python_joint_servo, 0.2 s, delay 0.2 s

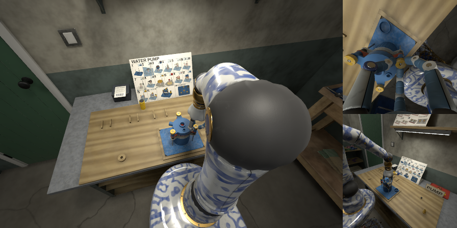R joints 64 -7 46 131 6 54 156, 344 -75 170, 0 0 -100, -100 -6 0, 19, tips 0 -17 146, 18 10 147, -13 8 146. Torso joints 524. Base. Camera 14 132 704, 62 -17 -77, -26 -97 0
arm.servo_j([1.110, -0.118, 0.803, 2.281, 0.104, 0.940, 2.715])
arm.gripper.move(0.019)
arm.move_thumb(0.000, -0.017, 0.146)
arm.move_index(0.018, 0.010, 0.147)
arm.move_middle(-0.013, 0.008, 0.146)
torso.move(0.524)
base.move(0.000, 0.000, 0.000)

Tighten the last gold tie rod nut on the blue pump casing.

arm.servo_j([1.058, -0.117, 0.757, 2.284, 0.095, 0.938, 2.372])
arm.gripper.move(0.025)
arm.move_thumb(0.000, -0.020, 0.147)
arm.move_index(0.021, 0.012, 0.147)
arm.move_middle(-0.016, 0.010, 0.147)
